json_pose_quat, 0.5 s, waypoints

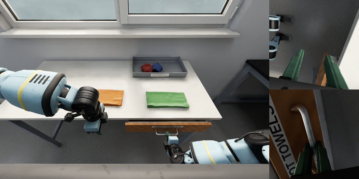R 406 -210 664, 81 1 -58, -58 0 -81, 10. L 358 157 892, -1 1 -100, 100 1 -1, 40. Base. Head 0 48. Camera 157 0 1379, 67 0 -74, 0 -100 0
{"right": {"position": [0.406, -0.210, 0.664], "rotation": [0.325, -0.631, 0.626, -0.323], "gripper": 0.010}, "left": {"position": [0.358, 0.157, 0.892], "rotation": [0.008, -0.704, -0.710, -0.002], "gripper": 0.040}, "base": [0.000, 0.000, 0.000], "head": [0.001, 0.837]}

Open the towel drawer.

{"right": {"position": [0.323, -0.210, 0.667], "rotation": [0.326, -0.626, 0.631, -0.322], "gripper": 0.000}, "head": [0.000, 0.836]}
